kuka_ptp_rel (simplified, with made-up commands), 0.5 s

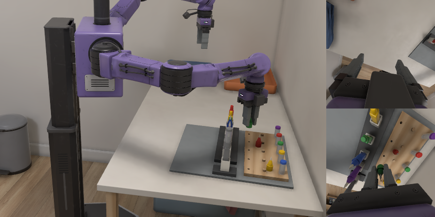R joints 92 49 87 82 57 108 -110, 581 -291 942, 0 -1 -100, 95 31 0, 20. L joints 143 43 47 97 -22 -103 70, 501 241 1102, 0 0 -100, 0 -100 0, 94. Torso joints 737. Base. Camera 115 -1522 1506, 11 92 -38, 99 -11 4

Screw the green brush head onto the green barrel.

R: PTP_REL {A1 2.36, A2 0.05, A3 -1.26, A4 11.41, A5 1.11, A6 -0.18, A7 -34.44}
R: GRIP(0.2)
L: PTP_REL {A1 -0.22, A2 0.09, A3 -0.02, A4 0.16, A5 -0.34, A6 0.32, A7 -0.07}
SET_torso({t1 2.2})
